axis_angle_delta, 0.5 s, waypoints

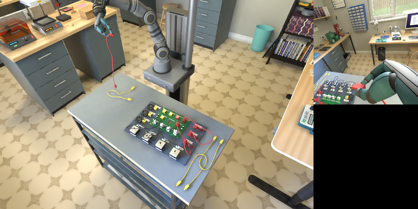R 444 -31 1306, -10 78 -62, 98 -4 -21, 3, tips 14 29 104, 13 51 105, 5 38 53. Base. Camera 1003 756 1758, -51 -45 -73, -62 78 -5

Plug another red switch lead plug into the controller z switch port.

position: -4.7 8.0 -1.2; rotation: 0.57 -0.74 0.35 0.9; gripper: 0.0; thumb: 0.0 1.4 -0.4; index: 0.3 -1.5 -0.5; middle: 0.0 0.0 0.0
base: 0.0 0.0 0.0
